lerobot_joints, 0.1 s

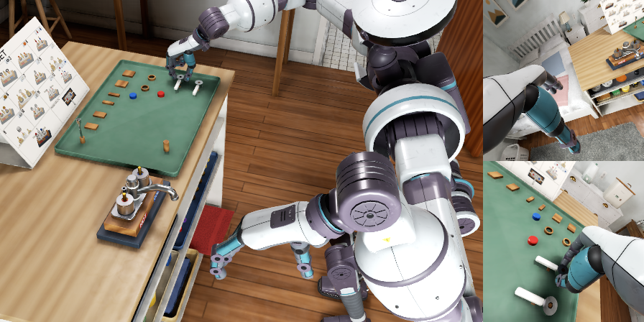R joints 114 70 -87 111 54 -65 58, 755 -380 875, 0 -1 -100, 99 -16 0, 11, tips 22 37 153, 23 80 155, 8 56 79. L joints 15 78 72 104 87 -108 3, 451 679 1228, 1 0 -100, -100 0 -1, 119, tips 21 14 152, 30 -130 154, 6 -130 154. Torso joints 350. Camera 505 1171 1927, 0 -73 -68, -100 -6 6
{"right_j1.pos": 114.3, "right_j2.pos": 69.7, "right_j3.pos": -86.7, "right_j4.pos": 111.3, "right_j5.pos": 54.5, "right_j6.pos": -65.2, "right_j7.pos": 58.4, "right_grip.pos": 9, "right_thumb_x.pos": 21.6, "right_thumb_y.pos": 36.7, "right_thumb_z.pos": 153.2, "right_index_x.pos": 23.5, "right_index_y.pos": 80.3, "right_index_z.pos": 154.7, "right_middle_x.pos": 8.5, "right_middle_y.pos": 55.6, "right_middle_z.pos": 79.1, "left_j1.pos": 15.3, "left_j2.pos": 78.2, "left_j3.pos": 72.1, "left_j4.pos": 104.1, "left_j5.pos": 87.4, "left_j6.pos": -107.7, "left_j7.pos": 3.1, "left_grip.pos": 100, "left_thumb_x.pos": 21.4, "left_thumb_y.pos": 13.5, "left_thumb_z.pos": 151.9, "left_index_x.pos": 29.9, "left_index_y.pos": -129.6, "left_index_z.pos": 153.6, "left_middle_x.pos": 5.8, "left_middle_y.pos": -130.1, "left_middle_z.pos": 154.5, "t1.pos": 349.6}

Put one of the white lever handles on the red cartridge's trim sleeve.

{"right_j1.pos": 115.7, "right_j2.pos": 69.2, "right_j3.pos": -85.3, "right_j4.pos": 111.8, "right_j5.pos": 56.1, "right_j6.pos": -67.6, "right_j7.pos": 57.8, "right_grip.pos": 0, "right_thumb_x.pos": 23.5, "right_thumb_y.pos": 52.9, "right_thumb_z.pos": 149.0, "right_index_x.pos": 25.6, "right_index_y.pos": 65.0, "right_index_z.pos": 150.5, "right_middle_x.pos": 8.5, "right_middle_y.pos": 55.2, "right_middle_z.pos": 79.1, "left_j1.pos": 15.2, "left_j2.pos": 78.2, "left_j3.pos": 72.1, "left_j4.pos": 104.0, "left_j5.pos": 87.4, "left_j6.pos": -107.6, "left_j7.pos": 3.1, "left_grip.pos": 100, "left_thumb_x.pos": 21.4, "left_thumb_y.pos": 13.5, "left_thumb_z.pos": 151.9, "left_index_x.pos": 29.9, "left_index_y.pos": -129.6, "left_index_z.pos": 153.6, "left_middle_x.pos": 5.8, "left_middle_y.pos": -130.1, "left_middle_z.pos": 154.5, "t1.pos": 349.7}
